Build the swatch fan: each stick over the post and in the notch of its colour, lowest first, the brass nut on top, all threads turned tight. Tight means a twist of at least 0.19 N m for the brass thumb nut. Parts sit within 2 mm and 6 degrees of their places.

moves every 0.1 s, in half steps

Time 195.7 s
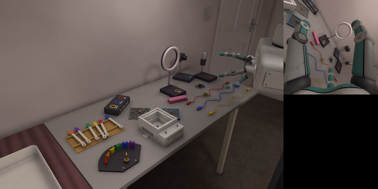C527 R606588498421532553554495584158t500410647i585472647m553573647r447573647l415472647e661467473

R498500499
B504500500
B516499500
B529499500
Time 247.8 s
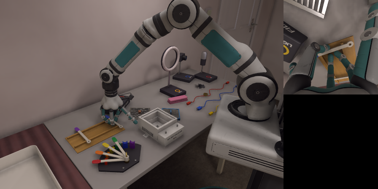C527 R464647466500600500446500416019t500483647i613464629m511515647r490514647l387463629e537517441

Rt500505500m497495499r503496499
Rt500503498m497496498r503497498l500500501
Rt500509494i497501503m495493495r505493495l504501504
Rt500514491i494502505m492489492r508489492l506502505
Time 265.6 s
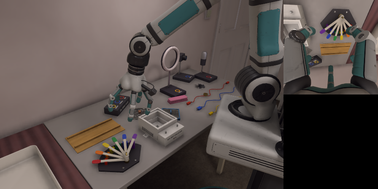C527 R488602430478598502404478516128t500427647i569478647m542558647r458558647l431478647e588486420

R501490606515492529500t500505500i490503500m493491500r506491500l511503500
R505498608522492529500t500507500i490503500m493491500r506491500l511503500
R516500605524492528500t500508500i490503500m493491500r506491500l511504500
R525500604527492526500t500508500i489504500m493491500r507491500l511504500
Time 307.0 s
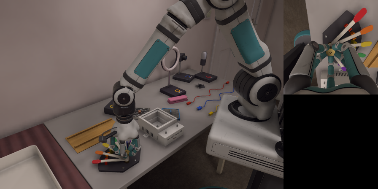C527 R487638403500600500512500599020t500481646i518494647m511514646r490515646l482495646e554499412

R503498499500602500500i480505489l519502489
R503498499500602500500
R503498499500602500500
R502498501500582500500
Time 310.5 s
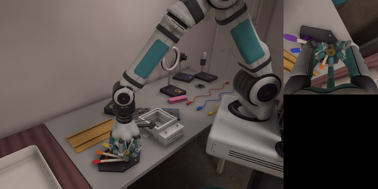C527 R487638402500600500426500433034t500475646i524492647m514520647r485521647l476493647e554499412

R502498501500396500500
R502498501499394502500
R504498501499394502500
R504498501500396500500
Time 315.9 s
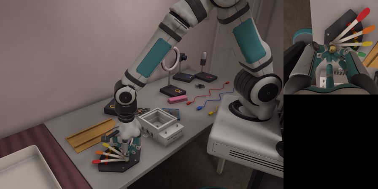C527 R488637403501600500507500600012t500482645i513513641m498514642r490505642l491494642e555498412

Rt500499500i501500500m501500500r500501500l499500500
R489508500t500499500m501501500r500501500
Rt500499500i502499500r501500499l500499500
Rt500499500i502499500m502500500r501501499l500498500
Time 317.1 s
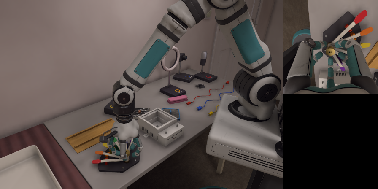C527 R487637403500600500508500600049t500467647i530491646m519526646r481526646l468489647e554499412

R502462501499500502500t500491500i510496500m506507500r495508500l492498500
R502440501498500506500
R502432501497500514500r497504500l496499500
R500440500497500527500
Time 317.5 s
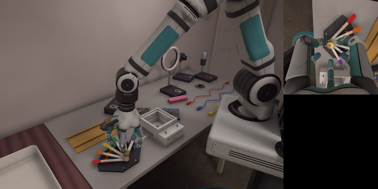C527 R486625403492600499508502600065t500460647i539488646m524533647r477533646l461487647e563494413

R496448499496500535500
R494452498496500537500
R492454499496500537500
R489456500496500537500
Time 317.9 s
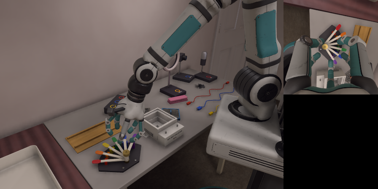C527 R484614402465594496506507600065t500460647i539488646m524533647r476533646l461487647e579488415

R487456500496500537500
R485456499496498537500
R482458498496498537500
R479460499494500536500
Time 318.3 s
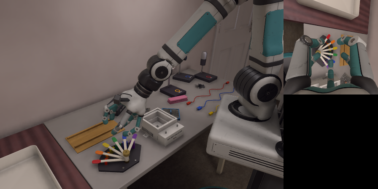C527 R479605401441580492503512599065t500460647i539488646m524533647r476533646l461487647e590486417

R478460496494500536500
R477462498496500535500
R481466500497500527500
R485472501497500514500
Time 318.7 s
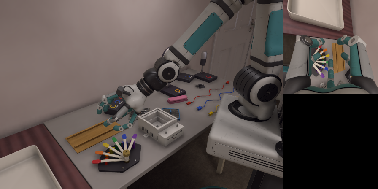C527 R474597401425565490500516599065t500460647i539488646m524533647r476533646l461487647e593485417

R491482501498500506500
hold
hold
hold
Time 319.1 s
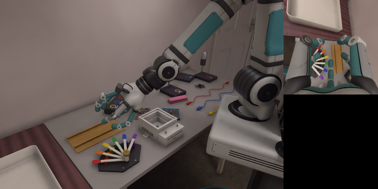C527 R473595401424564489500516599065t500460647i539488646m524533647r476533646l461487647e594485417

hold
hold
hold
hold
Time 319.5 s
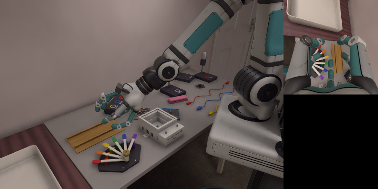C527 R473595401424564489500516599065t500460647i539488646m524533647r476533646l461487647e594485417

done
